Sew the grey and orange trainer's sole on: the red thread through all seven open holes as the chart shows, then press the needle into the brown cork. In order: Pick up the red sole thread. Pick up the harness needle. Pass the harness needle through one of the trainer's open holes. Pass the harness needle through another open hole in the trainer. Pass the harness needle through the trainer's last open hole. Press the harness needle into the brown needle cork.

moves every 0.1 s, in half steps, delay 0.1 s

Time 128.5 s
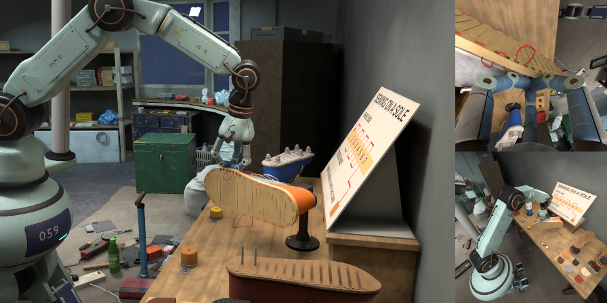C514 R503575512486598513432481571000t500491634i506504632m494503634e434476502

hold
hold
hold
hold
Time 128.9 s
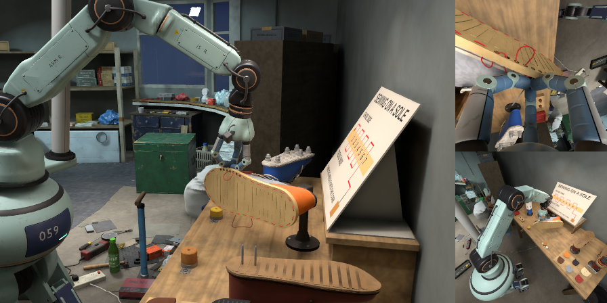C514 R503575512486598513432481571000t500491634i506504632m494503634e434476502

hold
hold
hold
hold
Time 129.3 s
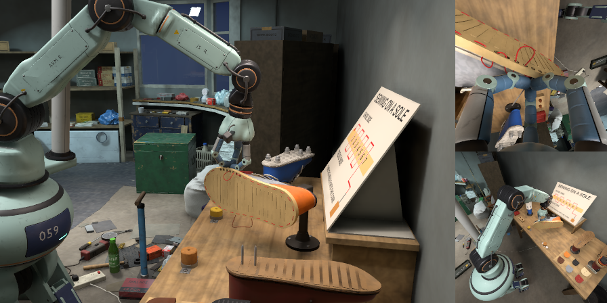C514 R503575512486598513432481571000t500491634i506504632m494503634e434476502

R514500512498500496500t500505497i497498498m507497495
R532500527494498491500t500509493i492495493m513494490
R544500535490494483500t500513490i486492487m518491484
R544500535486492478500t500510492i489494491m514492488
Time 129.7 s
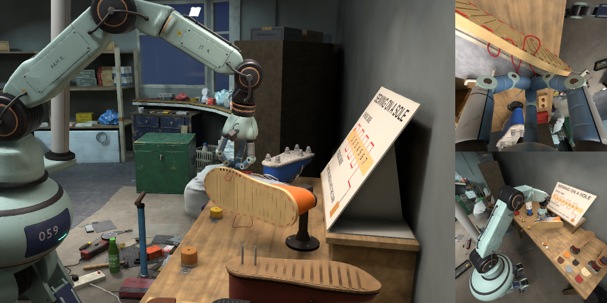C514 R509575517492599508430489570000t500493633i507503632m495502633e436478506

R537496531485490473500t500506495i492496494m510495492
R533496530486488471500t500503497i495498497m507497495
R528494534488488475500
R523496533490488479500
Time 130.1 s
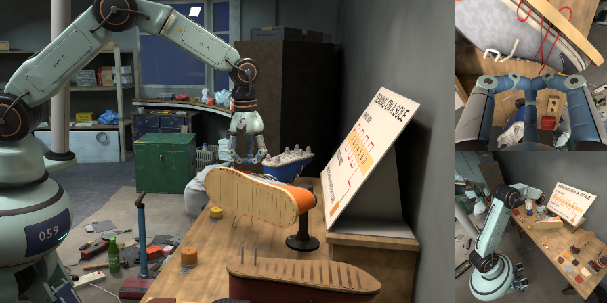C514 R517575524511599498424510564000t500492633i507503632m495502633e434476511

R520494534494490484500
R518494537497490486500
R518492541498492489500
R515492542498492489500
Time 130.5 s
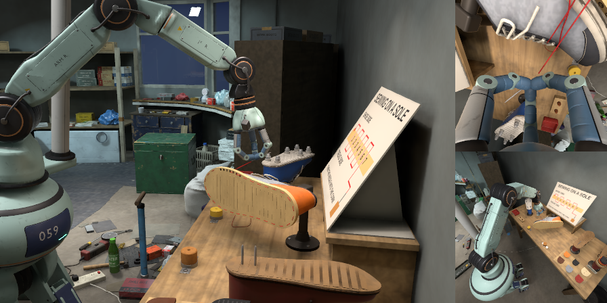C514 R522573531521598495421520558000t500492633i507503632m495502633e433475515

R515492542500492490500
R513492541500492490500
R512492542500492490500
R511490544500492490500i495498498
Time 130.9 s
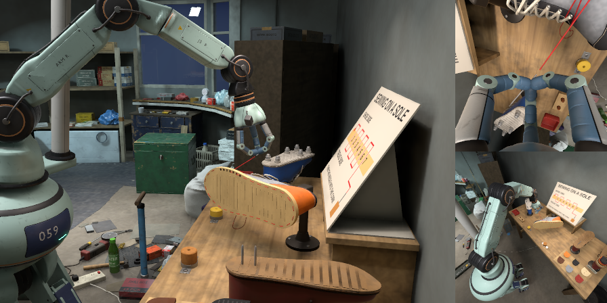C514 R525571540529596496419527553000t500492633i507503632m496502633e432475518

R511490544500494490500
R509490540498494492500
R506494526499496494500
hold
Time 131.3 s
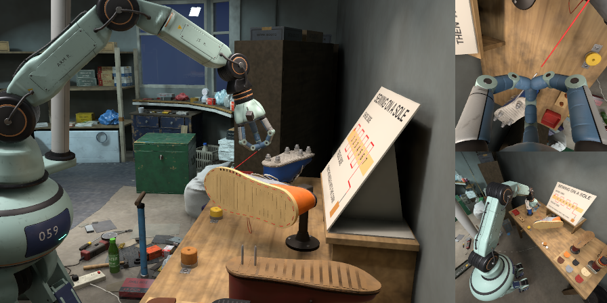C514 R526569547535594497419532549000t500492633i508503632m496502633e431475522

hold
hold
hold
hold
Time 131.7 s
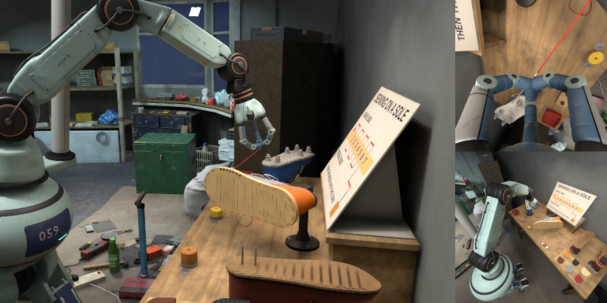C514 R527569548535594497419532549000t500492633i508503632m496502633e431475522

hold
hold
hold
hold
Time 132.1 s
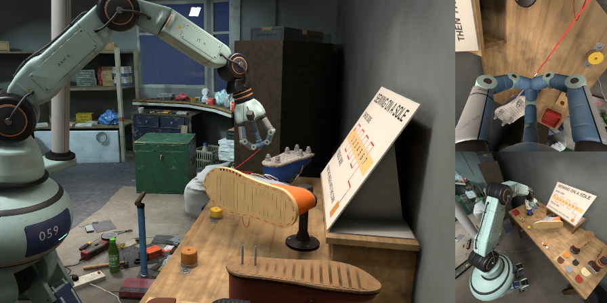C514 R527569548535594497419532549000t500492633i508503632m496502633e431475522

hold
hold
hold
hold
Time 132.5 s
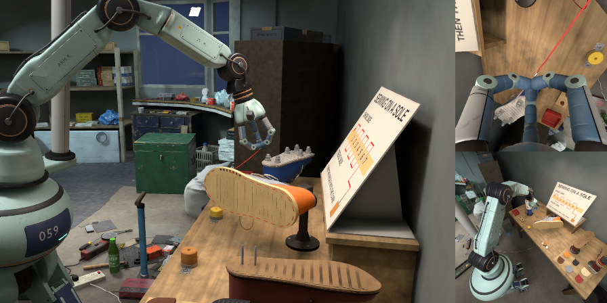C514 R527569548535594497419532549000t500492633i508503632m496502633e431475522

hold
hold
hold
hold
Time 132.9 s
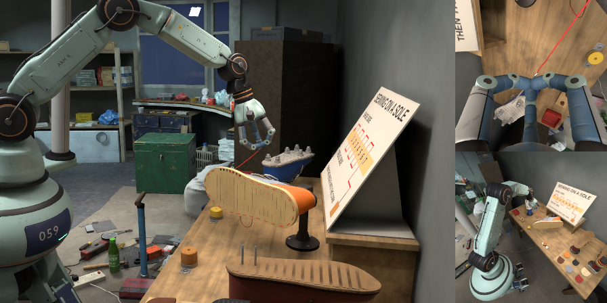C514 R527569548535594497419532549000t500492633i508503632m496502633e431475522

hold
hold
hold
hold
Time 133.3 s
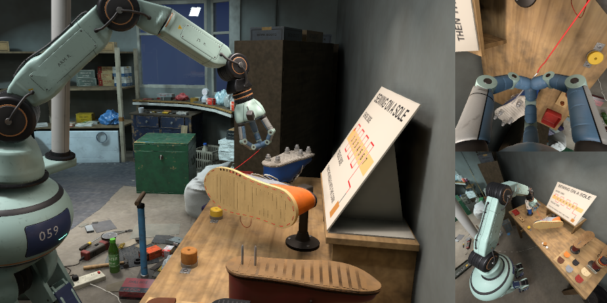C514 R527569548535594497419532549000t500492633i508503632m496502633e431475522

hold
hold
hold
hold
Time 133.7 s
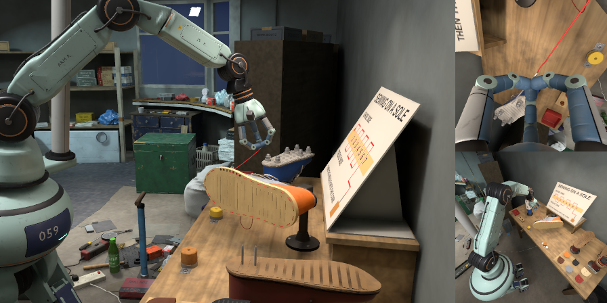C514 R527569548535594497419532549000t500492633i508503632m496502633e431475522

hold
hold
hold
R501496516499498497500
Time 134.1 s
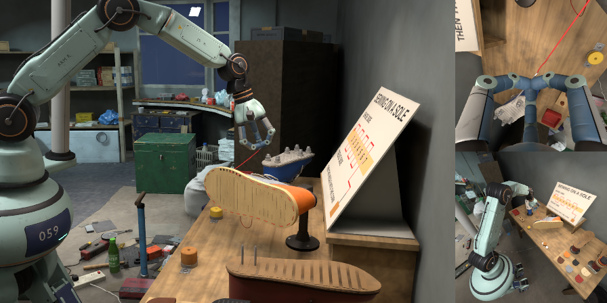C514 R527569548535594497419532549000t500492633i508503632m496502633e431475522

R504492529499496494500
R504490537498494492500
R504490537500494490500
R502488536500494493500
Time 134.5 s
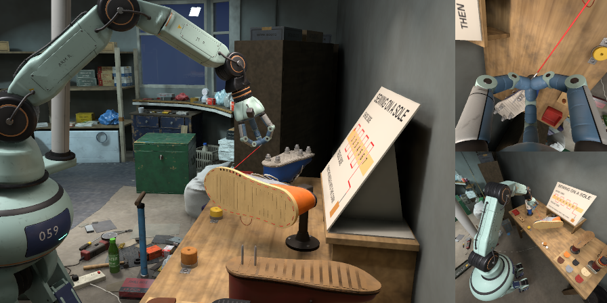C514 R528567555540591497419537546000t500492633i508503632m496502633e430475524

R502490533500494493500
R501494520
R500498507
hold
